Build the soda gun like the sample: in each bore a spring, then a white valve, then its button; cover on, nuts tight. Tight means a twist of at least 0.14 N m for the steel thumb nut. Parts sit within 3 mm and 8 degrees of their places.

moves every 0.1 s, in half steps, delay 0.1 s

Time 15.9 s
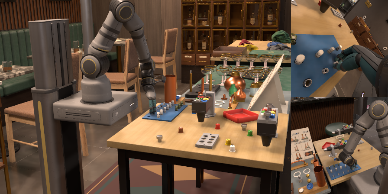C515 R505617641500600500504500400007t513530605i520549606m506549606e476504632

Rt500508497m500496498
Rt501508498m500496499
Ri499498499
hold
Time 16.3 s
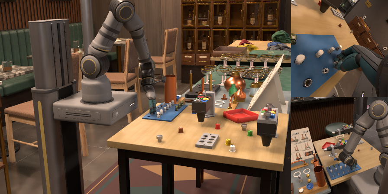C515 R505617641500600500504500400005t513531605i520549606m506549606e476504632

hold
R501482498
R502462497
R513434489500496500500
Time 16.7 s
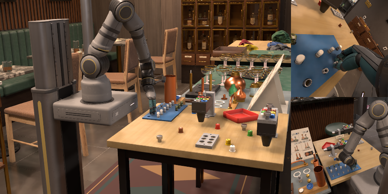C515 R505616641500600500504500400005t513531605i520549605m506549606e474503632

R531416479500490500500
R560410461500480500500
R588416445500472500500
R608428431500466500500
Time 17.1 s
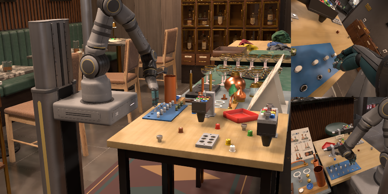C515 R511603637500600500511500401005t513531605i520549605m506549606e459498636

R616440424500462500500
R621450420500460500500
R624458419498458499500
R626466419498458499500
